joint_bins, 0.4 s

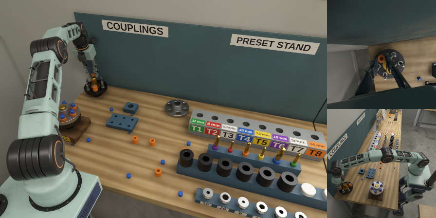R joints -26 65 -9 41 5 63 15, 716 277 110, 20 2 -98, 11 -99 0, 25. Torso joints 405. Base. Camera -225 -414 797, 72 21 -66, 28 -96 -1

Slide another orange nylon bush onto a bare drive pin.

128 130 128 129 128 125 128 29 128 128 128 128
